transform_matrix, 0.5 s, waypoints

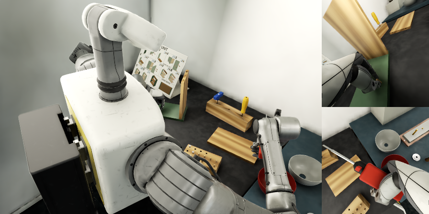R 620 -41 947, -26 67 -69, 60 -45 -66, 0, tips 17 39 130, 23 58 132, 6 48 130, -11 56 129. L 499 568 794, 7 -4 -100, -96 28 -8, 0, tips 17 -39 134, 17 -60 135, 7 -47 74, -11 -45 65. Base. Camera -93 -474 1736, 40 68 -61, 87 -50 0
right matrix: 0.759 0.596 -0.262 0.620 0.587 -0.452 0.672 -0.041 0.282 -0.664 -0.693 0.947; gripper: 0.000; thumb: 0.017 0.039 0.130; index: 0.023 0.058 0.132; middle: 0.006 0.048 0.130; ring: -0.011 0.056 0.129
left matrix: -0.283 -0.957 0.068 0.499 -0.959 0.281 -0.037 0.568 0.016 -0.076 -0.997 0.794; gripper: 0.000; thumb: 0.017 -0.039 0.134; index: 0.017 -0.060 0.135; middle: 0.007 -0.047 0.074; ring: -0.011 -0.045 0.065
base: 0.000 0.000 0.000

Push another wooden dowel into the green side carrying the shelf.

right matrix: 0.758 0.598 -0.260 0.620 0.587 -0.453 0.671 -0.041 0.284 -0.661 -0.694 0.947; thumb: 0.011 0.060 0.123; index: 0.021 0.044 0.126; middle: 0.006 0.047 0.129; ring: -0.011 0.055 0.129
left matrix: -0.283 -0.958 0.058 0.499 -0.959 0.281 -0.040 0.568 0.022 -0.066 -0.998 0.793; gripper: 0.004; thumb: 0.015 -0.035 0.134; index: 0.017 -0.064 0.135; ring: -0.011 -0.044 0.066
